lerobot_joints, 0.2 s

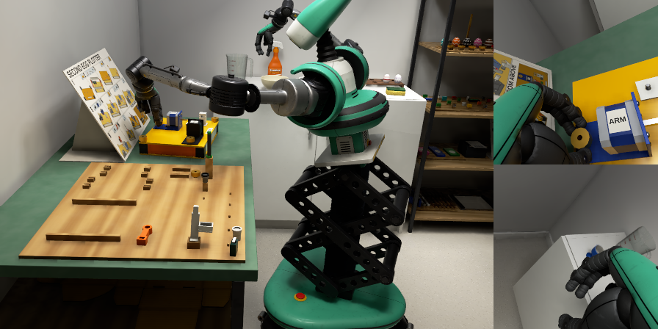R joints 133 86 -82 112 -102 96 -136, 481 -418 1054, 0 0 -100, 92 -39 0, 26, tips 15 26 124, 24 68 125, 7 67 125, -10 40 66, -22 39 59. L joints 123 64 -103 81 128 -71 -40, 574 292 916, -15 -9 -98, -56 83 1, 22, tips 15 -28 124, 24 -66 125, 6 -64 124, -10 -40 60, -21 -40 54. Torso joints 139. Base. Camera -267 1544 1378, 35 -85 -38, -92 -40 3
{"right_j1.pos": 132.9, "right_j2.pos": 86.0, "right_j3.pos": -82.2, "right_j4.pos": 112.2, "right_j5.pos": -102.4, "right_j6.pos": 96.5, "right_j7.pos": -135.9, "right_grip.pos": 28, "right_thumb_x.pos": 14.9, "right_thumb_y.pos": 26.0, "right_thumb_z.pos": 124.5, "right_index_x.pos": 23.5, "right_index_y.pos": 67.6, "right_index_z.pos": 125.0, "right_middle_x.pos": 6.7, "right_middle_y.pos": 67.2, "right_middle_z.pos": 125.2, "right_ring_x.pos": -9.7, "right_ring_y.pos": 40.2, "right_ring_z.pos": 65.8, "right_little_x.pos": -21.7, "right_little_y.pos": 38.9, "right_little_z.pos": 59.2, "left_j1.pos": 122.9, "left_j2.pos": 63.7, "left_j3.pos": -103.4, "left_j4.pos": 81.3, "left_j5.pos": 127.7, "left_j6.pos": -71.0, "left_j7.pos": -39.8, "left_grip.pos": 22, "left_thumb_x.pos": 14.6, "left_thumb_y.pos": -28.2, "left_thumb_z.pos": 124.0, "left_index_x.pos": 23.8, "left_index_y.pos": -65.6, "left_index_z.pos": 125.5, "left_middle_x.pos": 6.4, "left_middle_y.pos": -64.0, "left_middle_z.pos": 124.4, "left_ring_x.pos": -9.5, "left_ring_y.pos": -40.0, "left_ring_z.pos": 60.1, "left_little_x.pos": -21.4, "left_little_y.pos": -39.9, "left_little_z.pos": 54.0, "t1.pos": 139.3, "forward.pos": 0.0, "left.pos": 0.0, "turn_left.pos": 0.0}

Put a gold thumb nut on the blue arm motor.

{"right_j1.pos": 132.9, "right_j2.pos": 85.9, "right_j3.pos": -82.2, "right_j4.pos": 112.2, "right_j5.pos": -102.5, "right_j6.pos": 96.5, "right_j7.pos": -135.9, "right_grip.pos": 28, "right_thumb_x.pos": 15.0, "right_thumb_y.pos": 25.6, "right_thumb_z.pos": 124.5, "right_index_x.pos": 23.5, "right_index_y.pos": 67.6, "right_index_z.pos": 125.0, "right_middle_x.pos": 6.7, "right_middle_y.pos": 67.3, "right_middle_z.pos": 125.2, "right_ring_x.pos": -9.7, "right_ring_y.pos": 40.3, "right_ring_z.pos": 65.9, "right_little_x.pos": -21.5, "right_little_y.pos": 38.9, "right_little_z.pos": 59.3, "left_j1.pos": 127.0, "left_j2.pos": 71.9, "left_j3.pos": -105.9, "left_j4.pos": 95.8, "left_j5.pos": 112.2, "left_j6.pos": -58.6, "left_j7.pos": -8.5, "left_grip.pos": 22, "left_thumb_x.pos": 15.6, "left_thumb_y.pos": -30.2, "left_thumb_z.pos": 124.0, "left_index_x.pos": 23.8, "left_index_y.pos": -64.6, "left_index_z.pos": 125.5, "left_middle_x.pos": 6.4, "left_middle_y.pos": -64.4, "left_middle_z.pos": 124.5, "left_ring_x.pos": -9.5, "left_ring_y.pos": -40.0, "left_ring_z.pos": 66.1, "left_little_x.pos": -21.4, "left_little_y.pos": -38.9, "left_little_z.pos": 60.0, "t1.pos": 139.3, "forward.pos": 0.1, "left.pos": -0.1, "turn_left.pos": 0.0}
